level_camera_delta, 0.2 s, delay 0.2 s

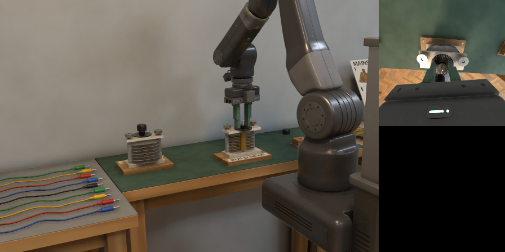R 162 373 1480, 0 100 0, 84 0 54, 31. Base. Camera 494, -1 25 97, 100 3 0

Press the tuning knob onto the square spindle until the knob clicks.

R501481500500500500499
